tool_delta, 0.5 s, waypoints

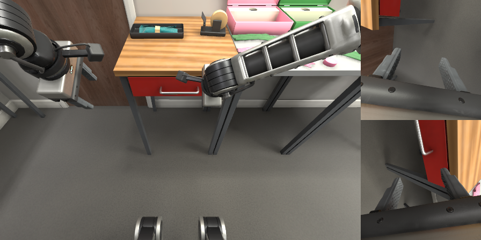R 86 366 410, -1 76 65, -1 -65 76, 70. L -238 281 315, 0 91 42, 1 42 -91, 70. Base. Head 0 52. Camera 1172, 0 79 62, 100 0 0

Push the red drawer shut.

R392490411522499500500 L500500500 B500500500
